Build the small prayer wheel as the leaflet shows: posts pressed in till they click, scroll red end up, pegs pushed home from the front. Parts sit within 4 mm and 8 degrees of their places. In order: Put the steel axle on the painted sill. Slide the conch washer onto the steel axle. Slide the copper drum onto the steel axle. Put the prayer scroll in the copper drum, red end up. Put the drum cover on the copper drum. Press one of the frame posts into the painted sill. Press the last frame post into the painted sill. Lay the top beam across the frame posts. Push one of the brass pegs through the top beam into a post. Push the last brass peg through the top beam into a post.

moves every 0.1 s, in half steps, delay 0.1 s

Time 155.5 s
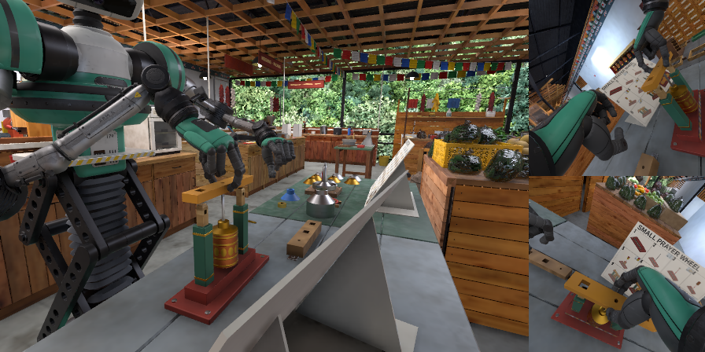C511 R482526385512598516590496457029t515524624i523568625m506568625r490542556l478541551e389526354 L510532424516582445481557580012t518472606i518434608m506456574r490460566l479461560e456491540

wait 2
R500500500
R500504500500498500500
R502508499
R501510497
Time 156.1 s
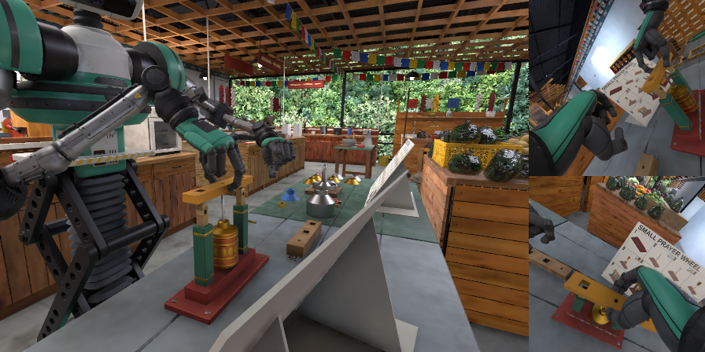C511 R482527385512598516591496458029t515524624i523568625m506568625r490542556l478541551e389526354 L510532424516582445481557580012t518472606i518434608m506456574r490460566l479461560e456491540

R502508496
R501506494
R501506494
R501506497
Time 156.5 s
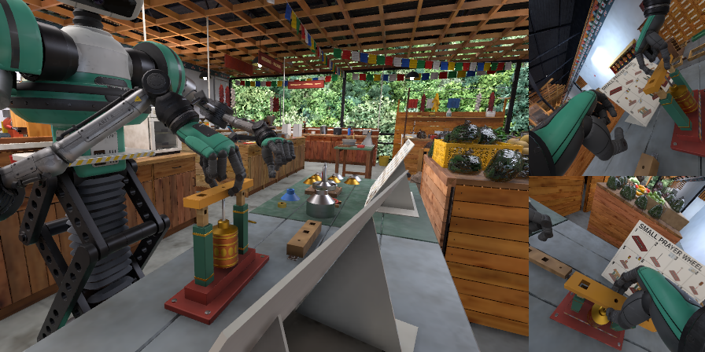C511 R483529384512598516591496458029t515524624i523568625m506568625r490542556l478541551e388526354 L510532424516582445481557580012t518472606i518434608m506456574r490460566l479461560e456491540

R500508500
R500510500
R500512500
R500510500
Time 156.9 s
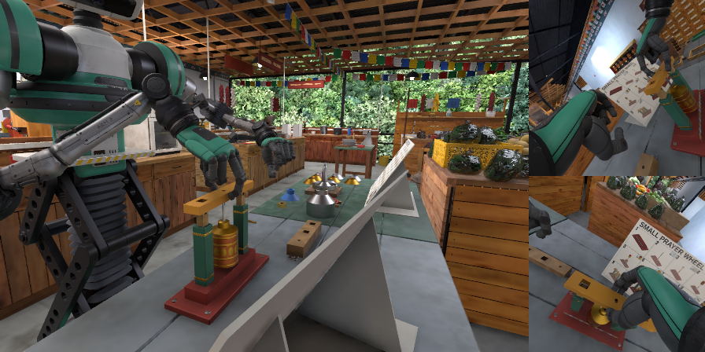C511 R483531384512598516591496458029t515524624i523568625m506568625r490542556l478541551e387526354 L510532424516582445481557580012t518472606i518434608m506456574r490460566l479461560e456491540

R500508500
hold
Rt503521494i500489497m499489495
hold
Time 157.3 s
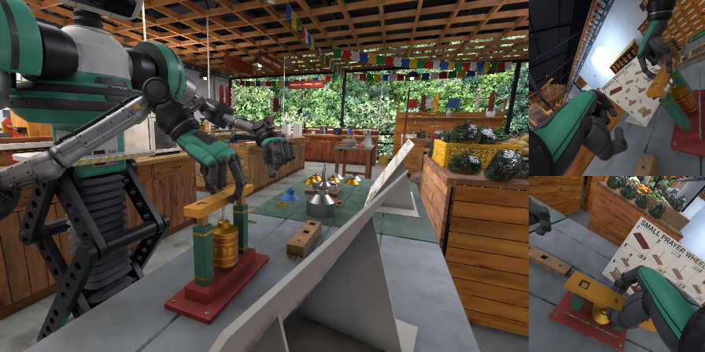C511 R483532384512598516591496458029t515524624i523568625m506568625r490542556l478541551e386527354 L510532424516582445481557580012t518472606i518434608m506456574r490460566l479461560e456491540

hold
R500508500
R499518498
R499526498498500501500
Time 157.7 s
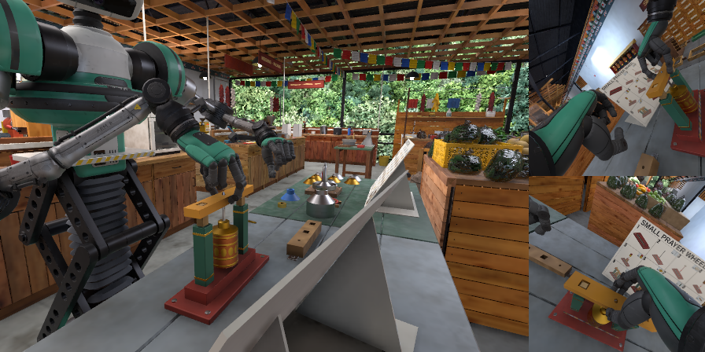C511 R483533383512598516591496458029t516524624i525567625m506568625r490542556l478541551e386527354 L510532424516582445481557580012t518472606i518434608m506456574r490460566l479461560e456491540

R500524500
R500518500
R500514500
R500508500t502521494i498489497m500490496
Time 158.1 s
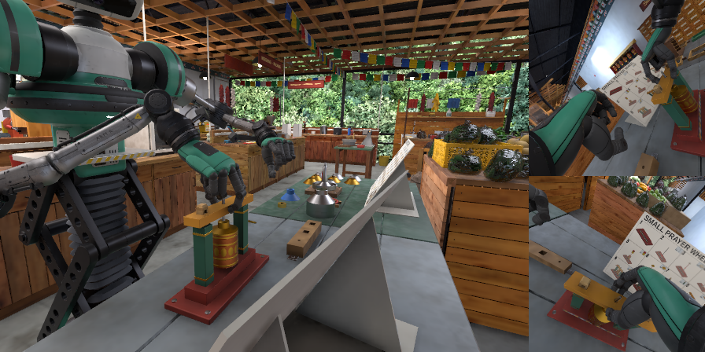C511 R483537383511598515591496458029t516524624i525567625m506568625r490542556l478541551e384527354 L510532424516582445481557580012t518472606i518434608m506456574r490460566l479461560e456491540

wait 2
Rt501516496i499492498m500493498
Rt500506499i500497499m500497499
Rt500499500i500501500m500501500
Rt500499500i500501500
Rt500498500i500502500m500502500
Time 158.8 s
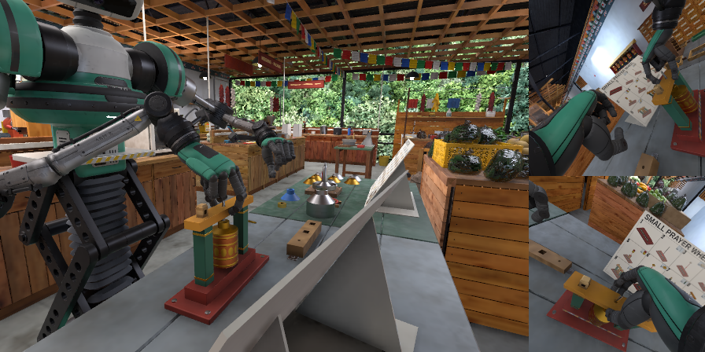C511 R483538383511598515591496458032t516522624i524569625m506569625r490542556l478541551e383527354 L510532424516582445481557580012t518472606i518434608m506456574r490460566l479461560e456491540

Rt500498500i500502500m500502500
Rt500495500i500507500m500506500r500499501l500499501
Rt500493500i500509500m500508500r500497503l500499504
Rm500507500r500498506l500499503
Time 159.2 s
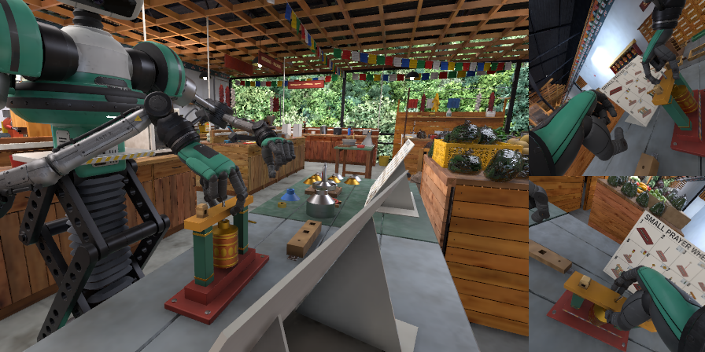C511 R483538383511598515591496458040t516519624i524574626m506573625r490542557l478541552e383527354 L510532424516582445481557580012t518472606i518434608m506456574r490460566l479461560e456491540

Rl501499506
Rr500500503
Ri499500500m500501500r500500502l501499504
Rr500500502
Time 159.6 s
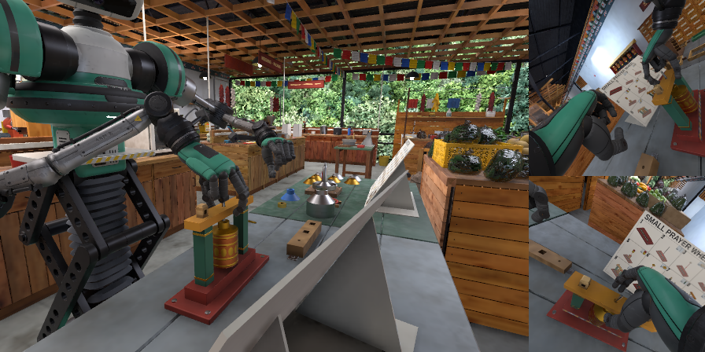C511 R483538383511598515591496458050t516514624i524579625m506579625r490540563l479539558e383527354 L510532424516582445481557580012t518472606i518434608m506456574r490460566l479461560e456491540

Rr500500502
Rt499500500r500500502
Rr500500502
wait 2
R497472495 L489514512506508498500
R494444487502498499500 L476528522513516499500
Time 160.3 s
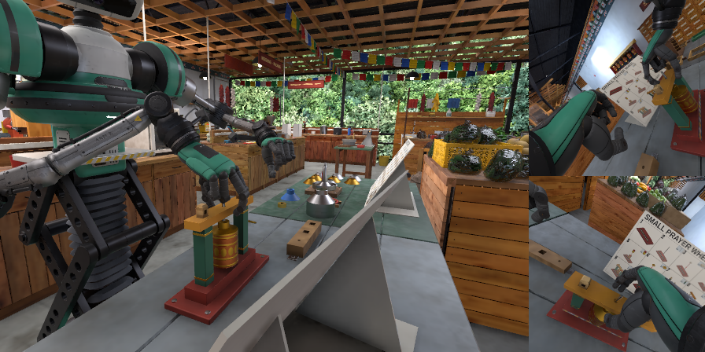C511 R483538383511598515591496458050t515514624i523579625m506579625r490540566l479539559e383527354 L510532424516582445481557580012t518472606i518434608m506456574r490460566l479461560e456491540

R489430471499492491500 L468540532519520497500
R484442456496484486500 L467540533521522499500
R480462442494476483500 L465544534522522498500
R479478437494472480500 L465542534522522498500
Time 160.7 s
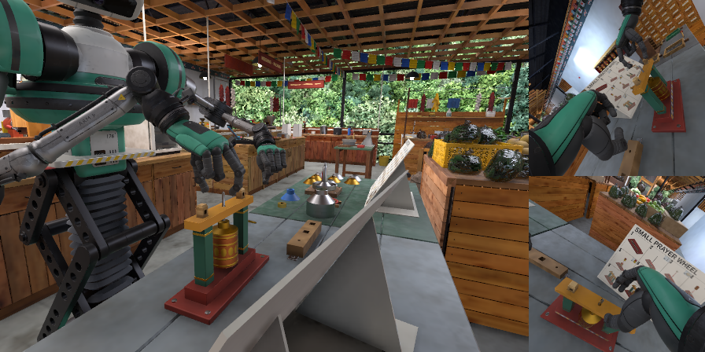C511 R481526377516598515593490465050t515514624i523579625m506579625r490540566l479539559e382525350 L503540431510588454493547588012t518472606i518434608m506456574r490460566l479461560e455489542

R480490435492470477500 L465544534522524498500
R479492437494470475500 L465544534521524499500
R479496437494470475500 L465544534521522499500
R479500437492470477500 L465544534521522499500
